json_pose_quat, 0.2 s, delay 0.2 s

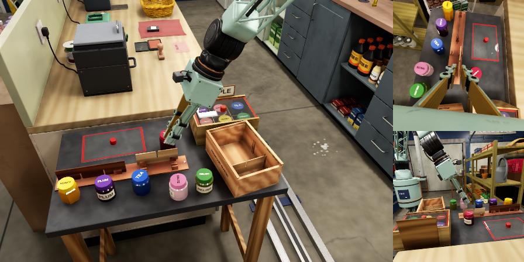R 722 656 118, 1 46 -89, 100 -3 -1, 16. Base. Camera 7 737 740, 75 -17 -64, -22 -98 0
{"arm": {"position": [0.722, 0.656, 0.118], "rotation": [0.166, -0.697, -0.678, -0.167], "gripper": 0.016}, "base": [0.000, 0.000, 0.000]}

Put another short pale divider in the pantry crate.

{"arm": {"position": [0.727, 0.685, 0.098], "rotation": [0.167, -0.688, -0.686, -0.170]}}
